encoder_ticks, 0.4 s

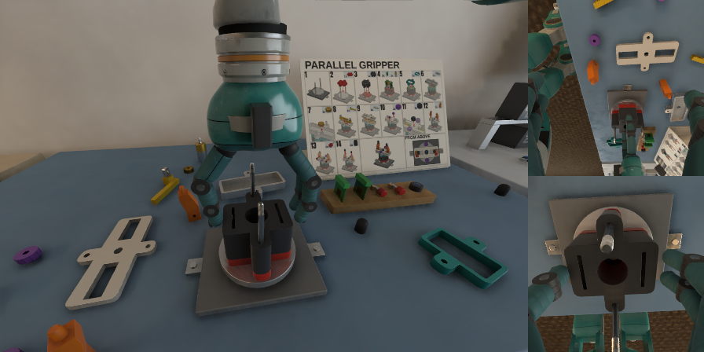R joints 85 39 -73 110 -98 89 -1, 378 -37 95, 0 -1 -100, 0 -100 1, 87, tips 0 -54 146, 12 51 147, -12 51 147. L joints 75 96 -55 128 -65 74 45, 344 254 224, 0 -30 -95, 100 -7 3, 126, tips 0 75 145, 12 -74 147, -12 -74 147. Torso joints 475. Base. Head -9 30. Camera 197 -15 252, 85 -14 -51, -16 -99 0
3020,2492,1215,3304,932,3057,2034,87,0,-54,146,12,51,147,-12,51,147,2896,3143,1425,3500,1304,2892,2562,126,0,75,145,12,-74,147,-12,-74,147,475,0,0,2048,1942,2395

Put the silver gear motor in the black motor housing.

3067,2513,1262,3320,1000,3096,2039,86,0,-52,146,12,51,147,-12,51,147,2896,3144,1425,3500,1304,2892,2561,126,0,75,145,12,-74,147,-12,-74,147,475,0,0,2048,1944,2395
